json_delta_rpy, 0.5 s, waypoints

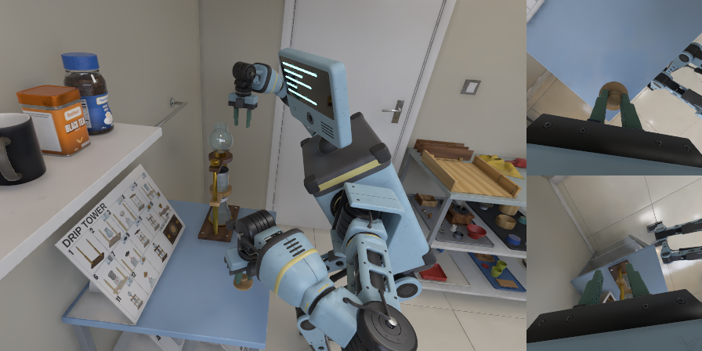R 478 -277 351, 0 -1 -100, -97 22 0, 41. L 377 339 133, 12 -19 -97, -85 -52 -1, 22. Base. Camera 324 891 754, 4 -88 -48, -99 -8 7

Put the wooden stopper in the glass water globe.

{"right": {"position": {"x": 0.1, "y": -0.1, "z": 0.0}}, "left": {"position": {"x": 45.8, "y": -115.2, "z": 144.1}, "rotation": {"roll": 0.0, "pitch": 0.2, "yaw": 5.3}, "grip": 0.08}}
